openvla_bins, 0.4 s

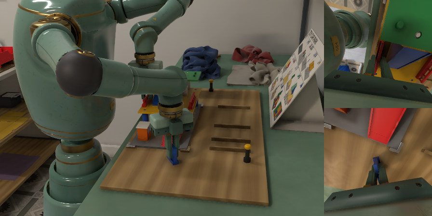R 30 127 1001, 4 93 38, 94 -17 30, 7. L -51 -43 1233, 4 93 37, 97 4 -22, 16. Base. Camera 1338, -4 -92 -38

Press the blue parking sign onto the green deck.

128 115 124 128 128 128 0 127 115 122 128 128 128 37 128 128 128
